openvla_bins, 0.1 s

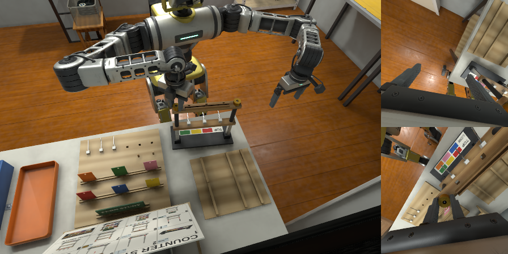R -53 -79 813, -3 57 82, 89 39 -24, 27. L 376 -108 868, -3 56 82, -92 31 -24, 110. Base. Camera 898, 3 -56 -83

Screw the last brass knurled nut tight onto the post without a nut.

128 128 128 127 147 156 1 128 128 128 128 128 128 255 128 128 128
